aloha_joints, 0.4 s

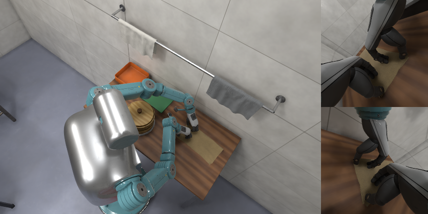R joints 44 -10 -65 65 -6 -92 90, 485 41 15, 0 0 -100, 87 -49 0, 35, tips 15 22 124, 21 72 125, 4 72 125. L joints 72 13 -95 39 122 -49 -73, 562 76 16, 0 0 -100, -16 99 0, 35, tips 16 -22 125, 21 -72 125, 5 -72 125. Torso joints 366. Base. Camera 45 -384 1372, 25 43 -87, 91 -41 6
[1.251, 0.225, -1.656, 0.688, 2.127, -0.849, -1.281, 0.36, 0.016, -0.022, 0.125, 0.021, -0.072, 0.125, 0.005, -0.072, 0.125, 0.770, -0.182, -1.140, 1.128, -0.102, -1.613, 1.576, 0.36, 0.015, 0.022, 0.124, 0.021, 0.072, 0.125, 0.004, 0.072, 0.125, 0.366, 0.000, 0.000, 0.000]

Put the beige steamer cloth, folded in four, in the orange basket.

[1.247, 0.223, -1.653, 0.681, 2.129, -0.850, -1.291, 0.13, 0.017, -0.038, 0.121, 0.021, -0.063, 0.124, 0.005, -0.067, 0.124, 0.769, -0.185, -1.142, 1.116, -0.104, -1.605, 1.579, 0.06, 0.017, 0.041, 0.119, 0.021, 0.059, 0.122, 0.004, 0.065, 0.123, 0.365, 0.000, 0.000, 0.000]
